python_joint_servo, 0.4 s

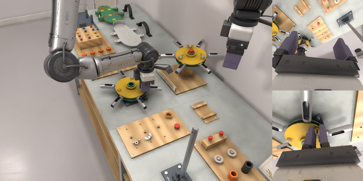R joints 21 38 -74 117 30 -87 16, 272 -143 72, 0 -2 -100, 83 -55 1, 13. L joints 73 -10 -65 57 60 -103 80, 579 -120 375, 0 0 -100, 36 -93 0, 94. Torso joints 506. Base. Camera 755 -727 756, -49 54 -68, 74 68 0
right.servo_j([0.375, 0.667, -1.293, 2.039, 0.532, -1.520, 0.288])
right.gripper.move(0.013)
left.servo_j([1.278, -0.170, -1.135, 0.993, 1.054, -1.790, 1.402])
left.gripper.move(0.094)
torso.move(0.506)
base.move(0.000, 0.000, 0.000)

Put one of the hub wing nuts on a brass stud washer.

right.servo_j([0.367, 0.680, -1.294, 2.040, 0.523, -1.506, 0.285])
right.gripper.move(0.000)
left.servo_j([1.278, -0.170, -1.135, 0.993, 1.054, -1.790, 1.403])
